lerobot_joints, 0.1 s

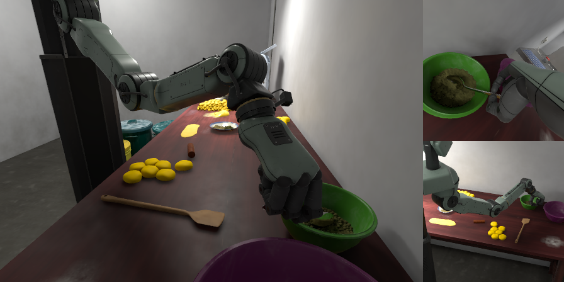R joints -12 51 57 -16 -74 26, 867 124 71, 1 -1 -100, 97 -25 1, 0, tips 23 42 129, 26 65 131, 9 55 76, -13 52 67. Torso joints 544. Camera 1042 -155 316, -75 56 -34, 60 80 -1
{"j1.pos": -11.7, "j2.pos": 50.9, "j3.pos": 56.9, "j4.pos": -16.4, "j5.pos": -74.0, "j6.pos": 25.5, "grip.pos": 0, "thumb_x.pos": 23.1, "thumb_y.pos": 41.8, "thumb_z.pos": 129.3, "index_x.pos": 26.5, "index_y.pos": 64.8, "index_z.pos": 130.7, "middle_x.pos": 8.5, "middle_y.pos": 54.6, "middle_z.pos": 75.8, "ring_x.pos": -13.3, "ring_y.pos": 51.5, "ring_z.pos": 67.3, "t1.pos": 543.9}

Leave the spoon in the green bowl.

{"j1.pos": -11.7, "j2.pos": 50.9, "j3.pos": 56.9, "j4.pos": -16.4, "j5.pos": -74.0, "j6.pos": 25.5, "grip.pos": 12, "thumb_x.pos": 22.1, "thumb_y.pos": 31.8, "thumb_z.pos": 130.3, "index_x.pos": 23.5, "index_y.pos": 78.8, "index_z.pos": 130.7, "middle_x.pos": 8.5, "middle_y.pos": 52.6, "middle_z.pos": 84.8, "ring_x.pos": -13.3, "ring_y.pos": 49.7, "ring_z.pos": 73.2, "t1.pos": 543.9}
